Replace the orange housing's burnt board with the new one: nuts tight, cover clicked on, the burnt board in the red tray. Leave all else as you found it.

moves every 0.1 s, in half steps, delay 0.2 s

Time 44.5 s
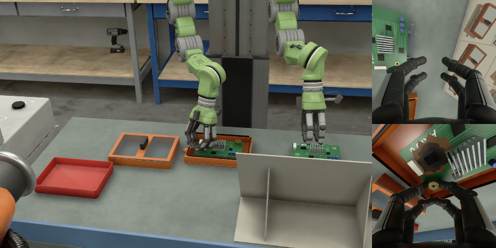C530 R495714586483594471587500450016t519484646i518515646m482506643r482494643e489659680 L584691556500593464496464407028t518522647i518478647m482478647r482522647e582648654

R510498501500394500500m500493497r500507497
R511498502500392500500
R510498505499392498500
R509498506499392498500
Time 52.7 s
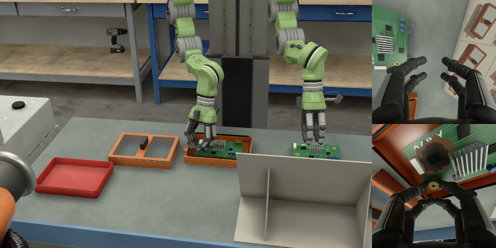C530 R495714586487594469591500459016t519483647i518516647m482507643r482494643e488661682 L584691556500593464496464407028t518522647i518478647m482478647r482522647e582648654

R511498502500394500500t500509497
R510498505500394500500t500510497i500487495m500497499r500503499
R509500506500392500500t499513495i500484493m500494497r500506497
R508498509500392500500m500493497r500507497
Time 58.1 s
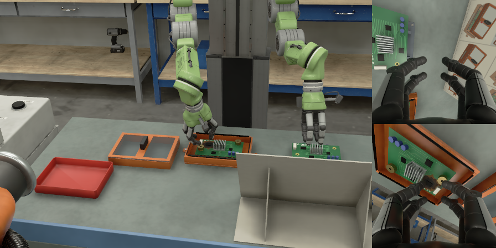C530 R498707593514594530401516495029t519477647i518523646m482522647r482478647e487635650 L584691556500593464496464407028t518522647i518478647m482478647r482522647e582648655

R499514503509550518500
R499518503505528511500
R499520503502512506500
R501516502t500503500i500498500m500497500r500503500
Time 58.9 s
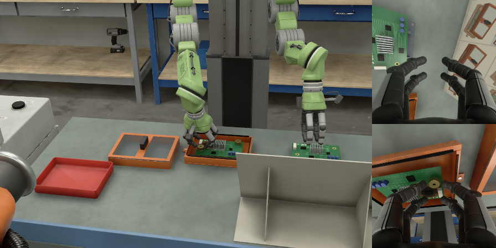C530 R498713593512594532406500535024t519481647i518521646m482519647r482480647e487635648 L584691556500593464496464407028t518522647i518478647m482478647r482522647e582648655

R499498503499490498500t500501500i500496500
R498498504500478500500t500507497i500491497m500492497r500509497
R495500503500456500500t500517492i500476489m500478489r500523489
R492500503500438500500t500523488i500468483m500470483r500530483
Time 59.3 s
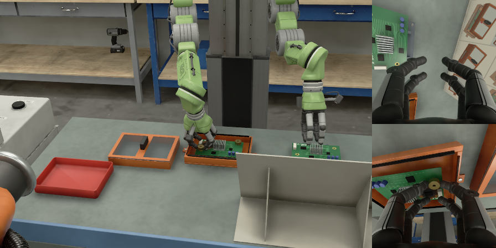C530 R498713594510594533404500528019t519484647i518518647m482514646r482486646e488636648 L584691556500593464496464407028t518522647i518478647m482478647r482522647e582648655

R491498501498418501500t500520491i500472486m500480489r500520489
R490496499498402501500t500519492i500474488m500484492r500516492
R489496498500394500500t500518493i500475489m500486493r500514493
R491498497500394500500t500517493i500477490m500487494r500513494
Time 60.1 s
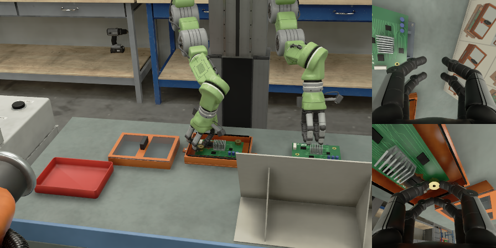C530 R493714592470594516452500412016t518485647i518516646m482506643r482494643e495646657 L584691556500593464496464407028t518522647i518478647m482478647r482522647e582648654

R499498491500394500500t500509496i500490496m500498499r500502499
R501498490500394500500t500508497i500490497m500499500r500501500
R503498491500394500500t500507497i500492497m500500501r500499500
R505498492497392499500i500493497m500501500
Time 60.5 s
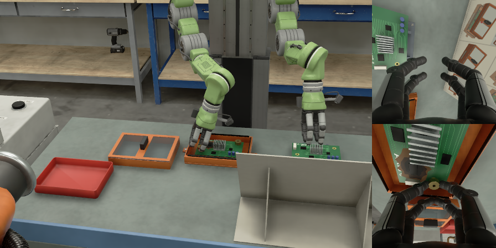C530 R493713589467594491527500404017t518484647i518517646m482507643r482493644e493654669 L584691556500593464496464407028t518522647i518478647m482478647r482522647e582648654

R508498495497392499500i500493498
R508498495500394500500
R509500496500394500500t500510497i500490497m500497499r500503499
R511500498498394501500t500512496i500488495m500494498r500506498
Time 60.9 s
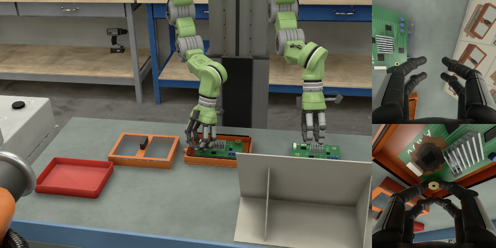C530 R494713587481594472582499442017t519484647i518517646m482508644r482492644e489659680 L584691556500593464496464407028t518522647i518478647m482478647r482522647e582648654

R510498501498394501500i500487495
R511498502500392500500t500510496i500489496m500496499r500504499
R510500505500394500500t500508497i500491497m500499500r500501500
R512500507500394500500t500507498i500494498m500501501r500499501
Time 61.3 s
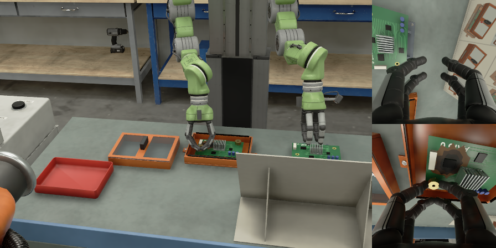C530 R497713586506594466599500516016t519484647i518516646m482506643r482494643e486661683 L584691556500593464496464407028t518522647i518478647m482478647r482522647e582648654

R508498509500394500500t500505498i500496499m500503501r500497501
R506498510500392500500t499504498i500497499m500504501r500496501
R505500511500392500500i500498499m500504501r500496501
R505500511500396500500t499503499i500498499m500504501r500496501
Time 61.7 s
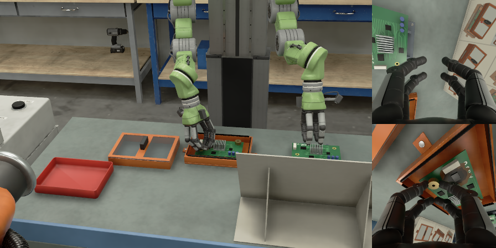C530 R500713588528594480559500580017t519484647i518517647m482508645r482492645e484660676 L584691556500593464496464407028t518522647i518478647m482478647r482522647e582648654

R503498512500406500500t500507498i500493498m500498499r500502499
R500498512500418500500t500510496i500487495m500492496r500508496
R499498510500436500500t500514494i500481492m500485493r500515493
R498498508500456500500i500482493m500489495r500511495
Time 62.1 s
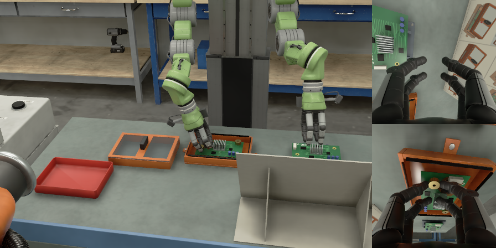C530 R501713590534594503491500600017t518484647i518517646m482511645r482490645e483656664 L584691556500593464496464407028t518522647i518478647m482478647r482522647e582648654

R499498506500478500500t500513495i500483493m500492497r500508497
Ri500484494
Rt500512495m500493497r500507497
R499498503i500485494m500494497r500506497
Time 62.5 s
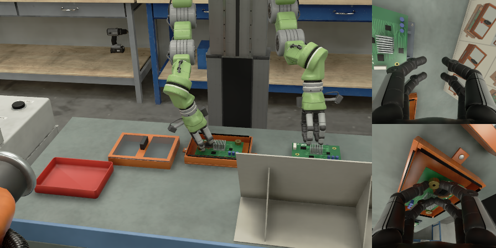C530 R500713591533594512464500593016t518485646i518517646m482506643r482494643e483655661 L584691556500593464496464407028t518522647i518478647m482478647r482522647e582648655

Rt500509497i500489496m500496498r500504498
R499496503t500503499i500496499m500499499r500502499
Rt500499500i500501500m500501500r500499500
R499494503t500499500i500501500m500501500r500499500
R499492503t500499500i500502500m500502500r500498500
R499488503498498501500t500498500i500502500m500502500r500498500
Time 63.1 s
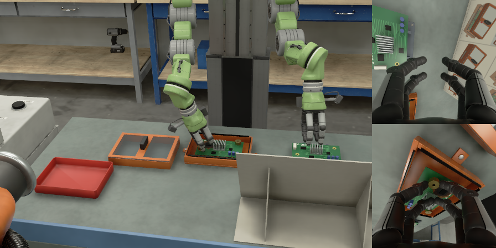C530 R500713591532594512464500593020t519482647i518518646m482508643r482493643e483655661 L584691556500593464496464407028t518522647i518478647m482478647r482522647e582648655

R499484503500500500500t500495499i500506500m500508501r500492501
R501480502504508502500t500495499i500504500m500511502r500489502
R499478503508520505500t500497500i500502500m500511503r500489503
R499480503514538507500m500508502r500492502
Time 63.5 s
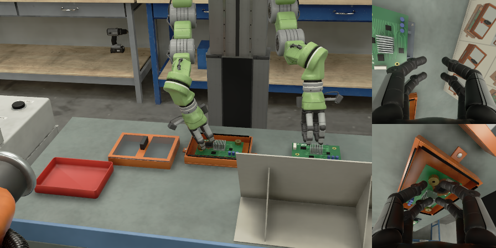C530 R500709591532594512468498595029t519477646i518523646m482516645r482485645e483654661 L584691556500593464496464407028t518522647i518478647m482478647r482522647e582648654

R499484503521558510500r500495501
R499490503528578513500
R499494503534592516500m500502500
R498498504536600519500
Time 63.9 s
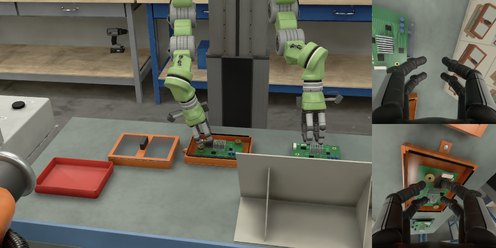C530 R500707591530594513506484599029t519477647i518522646m482521646r482479646e484650660 L584691556500593464496464407028t518522647i518478647m482478647r482522647e582648654

R498498501535602521500
R498498504535602521500
R499498503533602522500
R498498504531602523500
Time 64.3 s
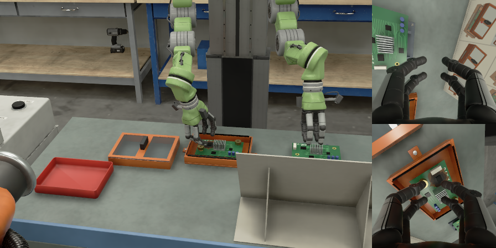C530 R500706592527595517578468553029t519477647i518522646m482523646r482478646e484645659 L584691556500593464496464407028t518522647i518478647m482478647r482522647e582648654

R498498504531600523500
R498498504532602524500
R499498503531602525500
R499498503529602527500
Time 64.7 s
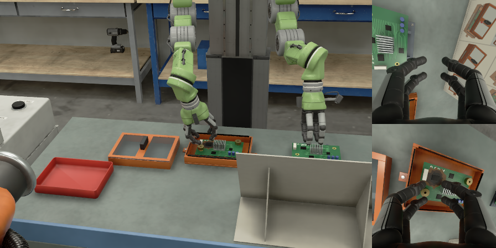C530 R499706592524595520596480478029t519477647i518522646m482523646r482478646e485639657 L584691556500593464496464407028t518522647i518478647m482478647r482522647e582648654

R498498504529602527500e502484489
R498498504527602528500e502494489
R499500503527602528500e502496489
R499498503526602529500e502496489
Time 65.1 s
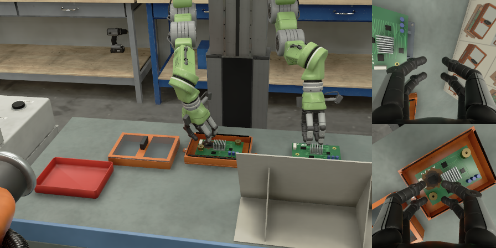C530 R499706592522595523563504422029t519477647i518522646m482523646r482478646e485636655 L584691556500593464496464407028t518522647i518478647m482478647r482522647e582648654

R498498504524602530500e502498492
R498498504524602530500e502500492
R498500504525602532500e502502489
R498500504523602533500e502500489
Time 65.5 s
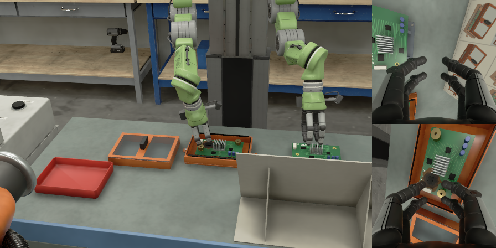C530 R499706593519595525491527404029t519477647i518522646m482523646r482478646e486635654 L584691556500593464496464407028t518522647i518478647m482478647r482522647e582648654

R498498504522602534500e503500491
R499498503522602534500
R499500503520602535500
R499498503518602536500
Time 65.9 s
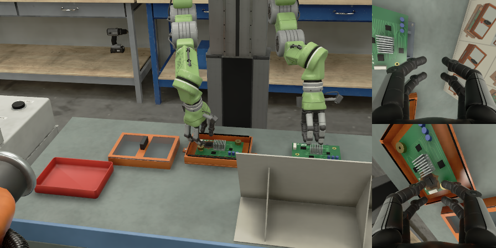C530 R498707593516594529424530443029t519477647i518522646m482523646r482478646e486634652 L584691556500593464496464407028t518522647i518478647m482478647r482522647e582648654

R498502504518598536500
R498506504515586531500
R499510503512570526500
R499516503509550518500
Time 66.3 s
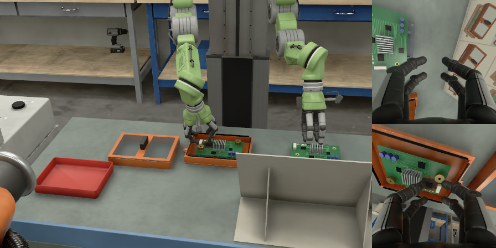C530 R498707593513594531401510510029t519477647i518522646m482523646r482478646e487629649 L584691556500593464496464407028t518522647i518478647m482478647r482522647e582648654

R499518503505530511500
R498518504
R499516503t500503500i500498500m500498500r500502500
R499512503t500506500i500495500m500496500r500504500
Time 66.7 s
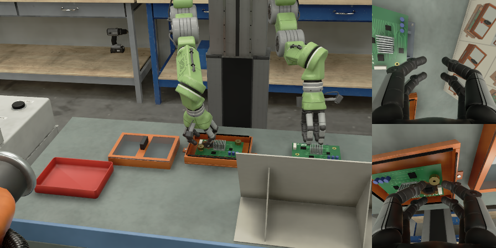C530 R498711593512594532406500535029t519477647i518522646m482523646r482478646e487630648 L584691556500593464496464407028t518522647i518478647m482478647r482522647e582648654

R499508503
Rt500506500i500495500m500496500r500504500
Ri500499500m500496500r500504500
R499498503500502500500t500501500m500496501
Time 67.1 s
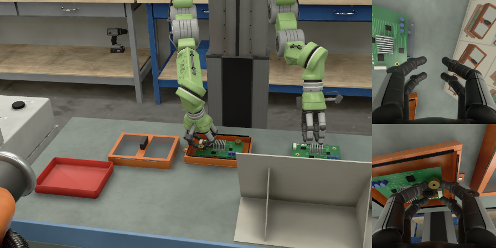C530 R498713594512594532406500535020t519483647i518519647m482519646r482482646e487631647 L584691556500593464496464407028t518522647i518478647m482478647r482522647e582648654

Rt500506497i500492497m500494498r500506498
Rt500517493i500476490m500480491r500520491
Rt500526487i500465481m500469482r500531483
R498498501500498500500t500523489i500469484m500477487r500523487
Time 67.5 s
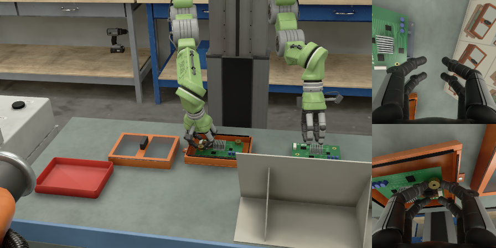C530 R498713594512594532407500536017t519485647i518517646m482511644r482490644e487631648 L584691556500593464496464407028t518522647i518478647m482478647r482522647e582648654

R498498501500488500500t500521490i500471486m500485492r500515492e503512498 Le501498497
R497498502498476501500t500518492i500475489m500489495r500511495
R495498503498458501500t500516494i500478491m500492497r500508497
R492498503500438500500t500515494i500480492m500493497r500507497
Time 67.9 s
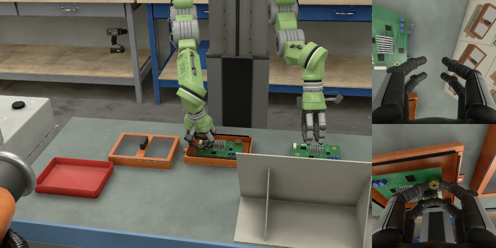C530 R498713594509594533404500528015t519485646i518517646m482506642r482495642e488633648 L584691556500593464496464407028t518522647i518478647m482478647r482522647e582648654

R491498501500418500500t500514495i500482493m500495498r500505498
R490498499500404500500t500512495i500484494m500497499r500503499
R489498498500394500500t500510496i500486495m500499500r500501500
R491500497500394500500t500508497i500489497m500501501r500499501
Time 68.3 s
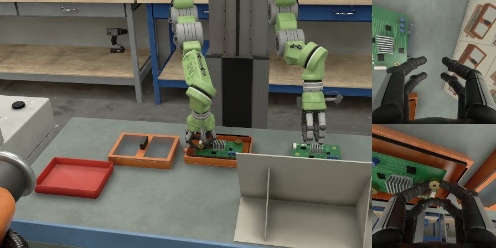C530 R496713594491594533404500472016t519485647i518517646m482507643r482494643e492636648 L584691556500593464496464407028t518522647i518478647m482478647r482522647e582648654

R491498494498394501500t500507497i500491497m500503501r500497501
R493498493498394501500t500507498i500492498m500503501r500497501
R495500492500394500500t500506498i500493498m500504501r500496501
R497500492500394500500t500507498m500502501r500498501
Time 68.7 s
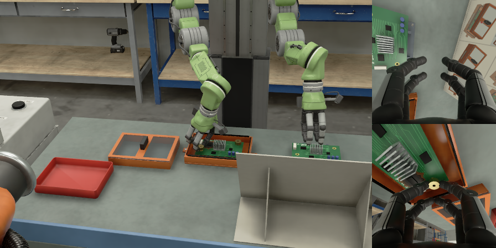C530 R493713592470594516452500412017t519484647i518517647m482509644r482492644e495644656 L584691556500593464496464407028t518522647i518478647m482478647r482522647e582648654

R499500491500392500500
R502500492500394500500t500508497i500492497m500499500r500501500
R502500492500394500500
R505500492498394501500i500493498m500500499r500500499
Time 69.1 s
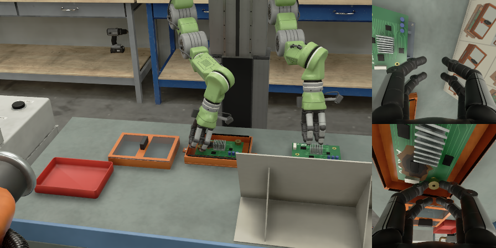C530 R493713589468594488536500407017t519484647i518517647m482511645r482490645e493652669 L584691556500593464496464407028t518522647i518478647m482478647r482522647e582648654

R507500493498394501500t500507498i500494498m500501500r500499500
R508498495500392500500
R509498496500392500500t500509497i500491497m500499500r500501500
R511500498500394500500m500498499r500502499
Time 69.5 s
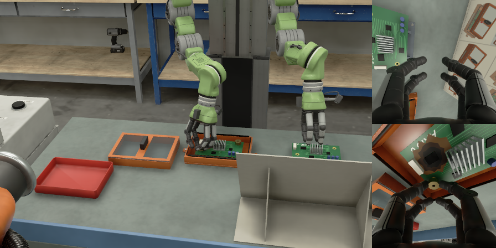C530 R495713587483594471587500450017t519484648i518517647m482511644r482490644e489657680 L584691556500593464496464407028t518522647i518478647m482478647r482522647e582648654

R510500501500394500500
R511500502500394500500t499508497i500493498m500501500r500499500
R510500505498394501500t499507497
R512498507500392500500r500498501
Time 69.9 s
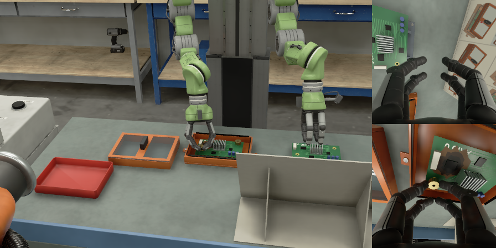C530 R497713586508594467597500525017t519484647i518517647m482510644r482491643e486659683 L584691556500593464496464407028t518522647i518478647m482478647r482522647e582648654

R510498508500392500500t500508497i500492497m500500501r500500501
R508498509500394500500t500511496i500489496m500496499r500504499
R505498511500394500500t500513495i500486495m500493498r500507497
R505498511500396500500t500512495i500487495m500495497r500505497
